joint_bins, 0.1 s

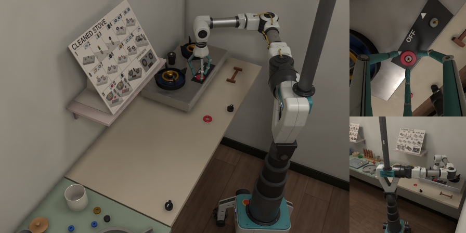R joints 83 94 -81 101 -90 91 30, 381 -514 94, -1 0 -100, -93 38 1, 58, tips 0 -35 199, 31 18 200, -31 18 200. Torso joints 372. Base. Camera 458 1172 1434, 3 -71 -70, -100 -4 0

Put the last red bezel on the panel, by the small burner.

130 127 132 133 130 134 134 85 128 128 128 128 128 128 128 128 128 128 128 128 128
